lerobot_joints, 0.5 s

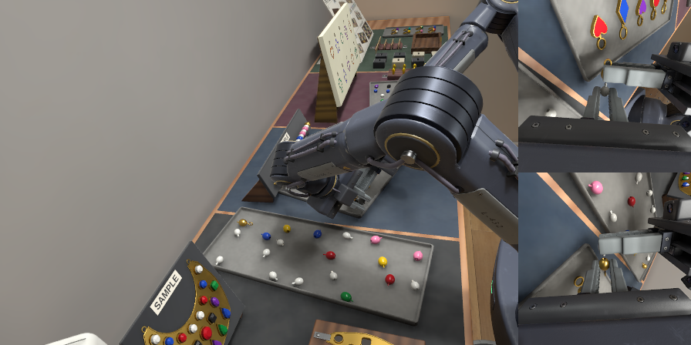R joints 25 41 53 116 -66 19 -80, 469 12 893, 36 61 -71, 36 61 71, 15. L joints -2 41 6 88 19 71 -28, 443 39 894, -36 -61 -71, -36 -61 71, 12. Torso joints 427. Base. Camera 205 719 1440, 49 -69 -53, -85 -50 -14
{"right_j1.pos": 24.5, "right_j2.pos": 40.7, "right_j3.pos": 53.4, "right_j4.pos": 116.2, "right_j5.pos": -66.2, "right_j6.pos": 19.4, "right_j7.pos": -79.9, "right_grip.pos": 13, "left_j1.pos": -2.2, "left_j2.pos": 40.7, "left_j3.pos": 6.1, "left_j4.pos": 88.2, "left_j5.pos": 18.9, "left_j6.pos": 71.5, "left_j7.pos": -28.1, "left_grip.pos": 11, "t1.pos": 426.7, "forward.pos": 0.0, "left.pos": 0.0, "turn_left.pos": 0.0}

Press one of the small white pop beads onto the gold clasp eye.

{"right_j1.pos": 24.3, "right_j2.pos": 40.6, "right_j3.pos": 53.3, "right_j4.pos": 116.3, "right_j5.pos": -66.3, "right_j6.pos": 19.3, "right_j7.pos": -79.7, "right_grip.pos": 0, "left_j1.pos": -2.7, "left_j2.pos": 42.1, "left_j3.pos": 6.2, "left_j4.pos": 86.0, "left_j5.pos": 18.8, "left_j6.pos": 72.1, "left_j7.pos": -27.4, "left_grip.pos": 0, "t1.pos": 426.7, "forward.pos": 0.0, "left.pos": 0.0, "turn_left.pos": 0.0}
